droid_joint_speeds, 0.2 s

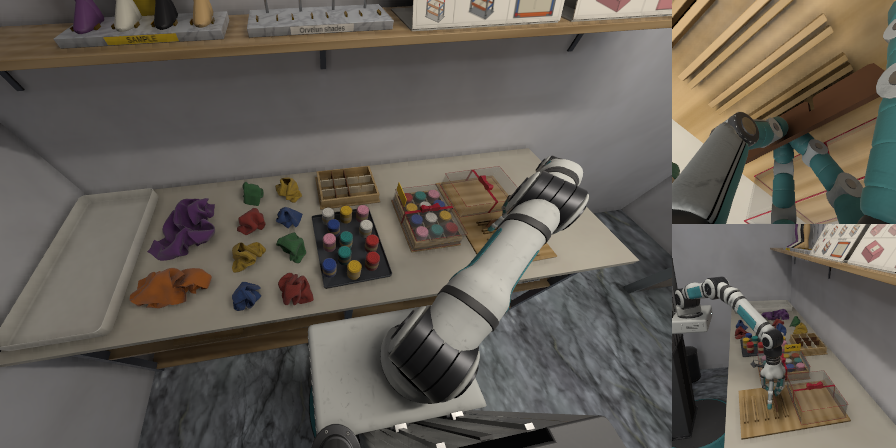R joints 54 66 51 -2 60 -54, 483 -593 87, 1 -5 -100, 100 1 0, 3, tips 0 -8 146, 105 -34 136, 7 8 148, -6 8 148, -104 -34 136. Torso joints 737. Base. Camera 15 171 854, 58 -9 -81, -16 -99 0

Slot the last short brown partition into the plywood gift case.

[0.00, -0.34, 0.06, 0.00, 0.28, -0.01, 1.00, 0.000, -0.008, 0.003, -0.014, 0.005, 0.007, 0.007, 0.009, 0.003, 0.000, 0.000, 0.000, 0.017, 0.006, 0.010, 0.000, 0.000, 0.000, 0.00]
